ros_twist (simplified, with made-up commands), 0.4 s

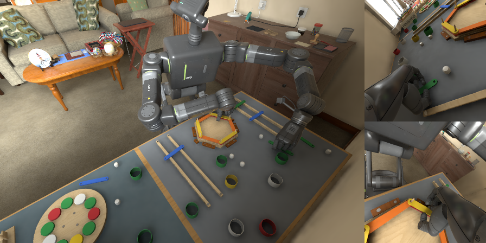R 376 39 20, -4 -5 -100, -72 69 -1, 12, tips 17 27 106, 17 67 108, 7 43 74, -10 41 65, -22 40 59. L 618 202 -4, 0 0 -100, -43 90 0, 4, tips 18 -33 106, 19 -60 107, 6 -44 64, -10 -41 58, -22 -41 53. Base. Camera 940 -333 637, -68 20 -70, 31 95 -3

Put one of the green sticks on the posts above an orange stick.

right_twist: {linear: {x: 0.010, y: -0.062, z: 0.052}, angular: {x: 0.02, y: -0.02, z: -0.39}}
right_gripper: {position: 0.013}
right_thumb: {thumb_x: 0.000, thumb_y: 0.000, thumb_z: 0.000}
right_index: {index_x: 0.000, index_y: 0.000, index_z: 0.000}
right_middle: {middle_x: 0.000, middle_y: 0.000, middle_z: 0.000}
right_ring: {ring_x: 0.000, ring_y: 0.000, ring_z: 0.000}
right_little: {little_x: 0.000, little_y: 0.000, little_z: 0.000}
left_twist: {linear: {x: -0.004, y: -0.004, z: 0.044}, angular: {x: 0.00, y: 0.00, z: -0.01}}
left_gripper: {position: 0.000}
left_thumb: {thumb_x: 0.000, thumb_y: 0.000, thumb_z: 0.000}
left_index: {index_x: 0.000, index_y: 0.000, index_z: 0.000}
left_middle: {middle_x: 0.000, middle_y: 0.000, middle_z: 0.000}
left_ring: {ring_x: 0.000, ring_y: 0.000, ring_z: 0.000}
left_little: {little_x: 0.000, little_y: 0.000, little_z: 0.000}
cmd_vel: {linear: {x: 0.000, y: 0.000}, angular: {z: 0.000}}
